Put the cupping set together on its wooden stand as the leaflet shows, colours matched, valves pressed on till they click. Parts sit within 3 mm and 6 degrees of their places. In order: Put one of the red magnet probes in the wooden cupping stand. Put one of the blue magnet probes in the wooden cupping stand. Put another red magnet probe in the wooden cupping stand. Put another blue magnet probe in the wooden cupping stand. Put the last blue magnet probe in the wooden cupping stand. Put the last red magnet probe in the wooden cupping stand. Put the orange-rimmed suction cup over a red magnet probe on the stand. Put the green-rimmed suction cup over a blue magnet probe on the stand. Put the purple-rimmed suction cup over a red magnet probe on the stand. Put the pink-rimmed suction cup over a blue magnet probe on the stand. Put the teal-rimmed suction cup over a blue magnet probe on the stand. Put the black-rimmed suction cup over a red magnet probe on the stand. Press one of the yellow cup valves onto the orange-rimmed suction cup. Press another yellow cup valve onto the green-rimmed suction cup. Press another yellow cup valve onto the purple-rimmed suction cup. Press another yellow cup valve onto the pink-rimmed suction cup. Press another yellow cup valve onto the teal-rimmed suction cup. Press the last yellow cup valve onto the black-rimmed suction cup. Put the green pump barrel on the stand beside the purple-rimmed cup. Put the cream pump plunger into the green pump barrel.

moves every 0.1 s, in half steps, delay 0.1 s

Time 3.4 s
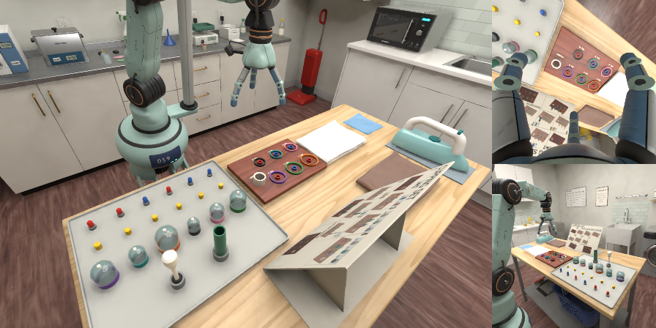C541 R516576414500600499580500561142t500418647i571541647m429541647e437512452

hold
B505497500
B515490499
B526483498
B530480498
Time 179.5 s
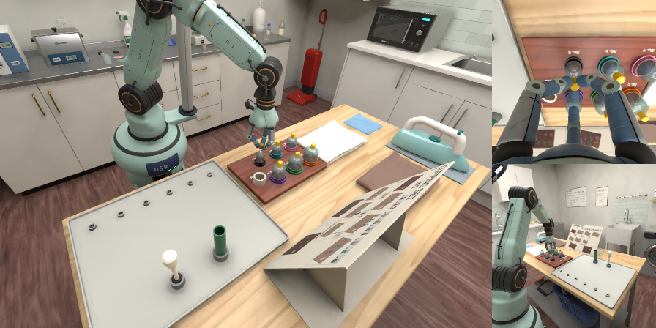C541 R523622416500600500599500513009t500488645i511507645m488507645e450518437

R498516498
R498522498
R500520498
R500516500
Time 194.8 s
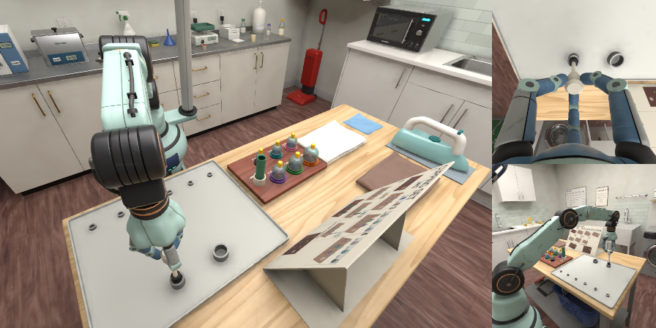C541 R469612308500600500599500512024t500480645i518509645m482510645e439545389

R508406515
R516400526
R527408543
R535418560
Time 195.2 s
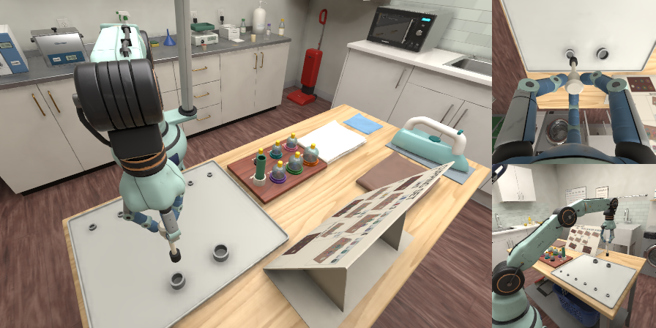C541 R471591311500600500599500512024t500480645i518509645m482510645e439543391

R545436574
R551454583
R556472589
R558484592
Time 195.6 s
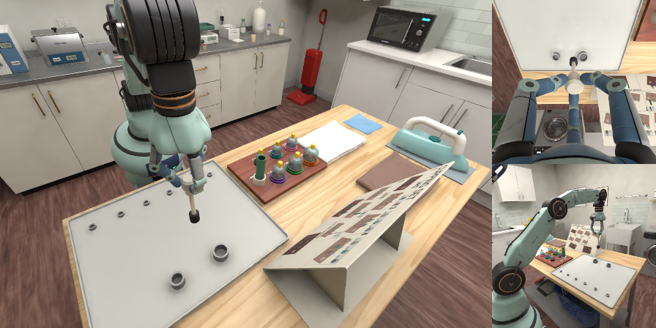C541 R481579328500600500599500512024t500480645i518509645m482510645e441533402

R558492594
R558498592
R558500591
R558500592
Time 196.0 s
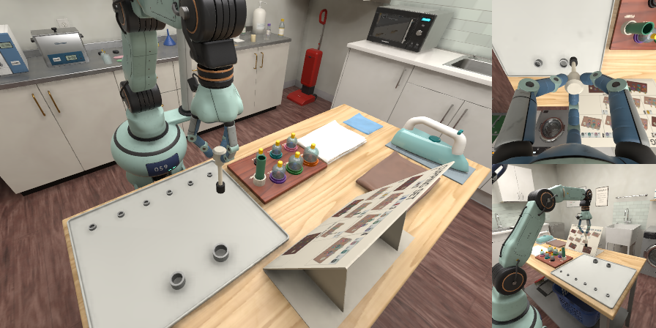C541 R495578348500600499599500512024t500480645i518509645m482510645e442523416

R558500592
R556500593
R558500592
R558502592
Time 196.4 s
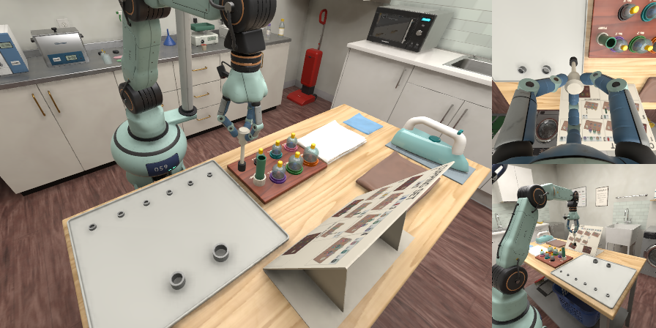C541 R507578368500600499599500512024t500480645i518509645m482510645e442518426

R556506589
R550514580
R537522559
R521526535
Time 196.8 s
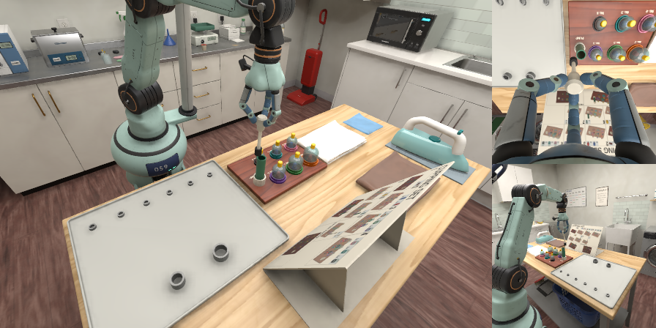C541 R519580387500600499599500512024t500480645i518509645m482510645e445517432

R510518515i479490489m519488489
hold
hold
hold
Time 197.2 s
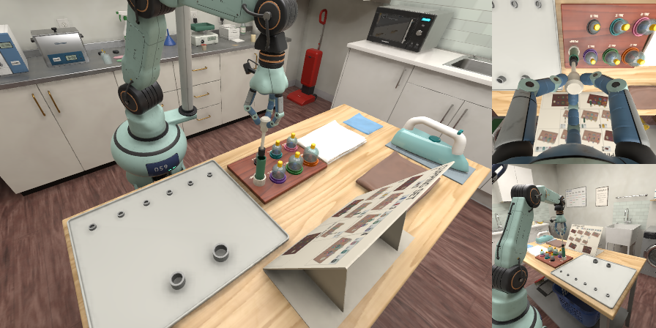C541 R521583390500600500599500512023t500480645i517509645m482509645e445517433

R500506498
R499514496502500498500
R499518496
R500518498
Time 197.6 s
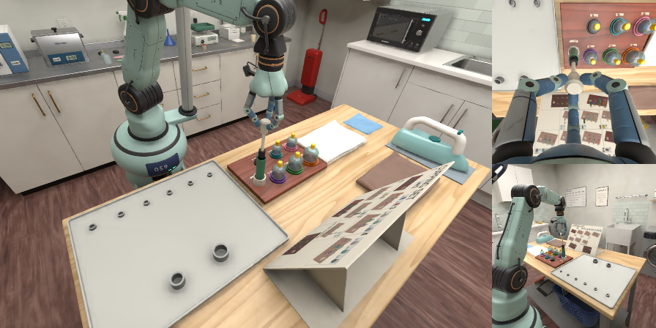C541 R521585389501600501599499512023t500480645i517509645m482509645e445517432

R502526500
R500538500
R500548500
R500552500
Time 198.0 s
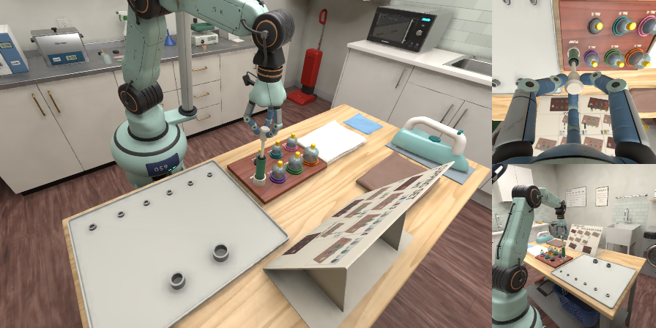C541 R521592389501600501599499513023t500480645i517509645m482509645e446517432

R500556500
R500556500i480489489m520490489
R500556500
R500552500
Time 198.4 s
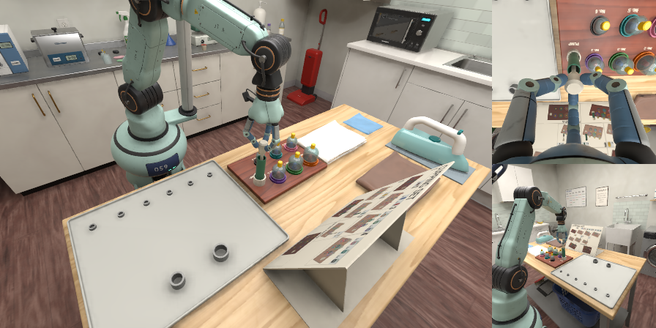C541 R521604389501600501599499513023t500480645i517509645m482509645e447518431

R500538500
R500524500
hold
hold
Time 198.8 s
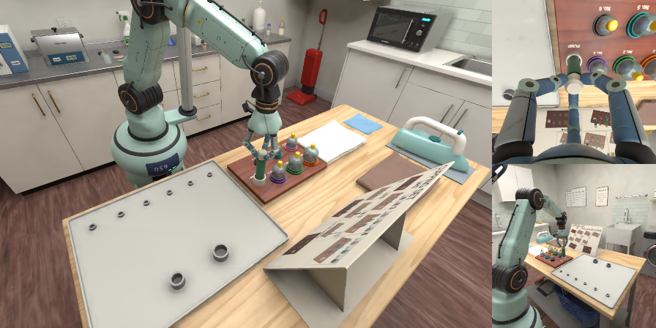C541 R521612389501600501599499513023t500480645i518509645m482509645e449520429

R500500500
hold
Rt500511495i484492492m515492492
Rt500504499i494497498m505497498
Rt500499500i501500500m499500500
Rt500497500i503501500m497502500
Rt500495500i504502500m496502500
Rt500491500i507505500m493505500
hold
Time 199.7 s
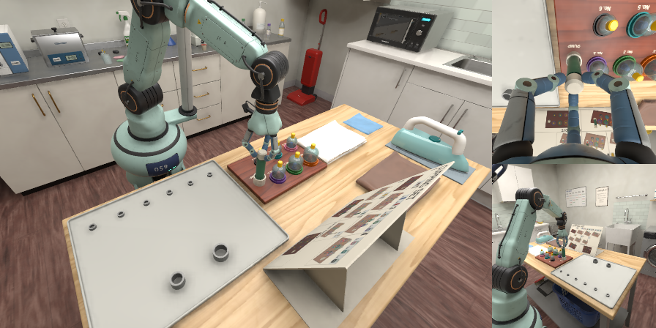C541 R521612389501600501599499513035t500474646i522512646m477512646e449520429

Rm496503501
R500498500t500499501
R500482500
R498460500t500493500i506504500m494504500
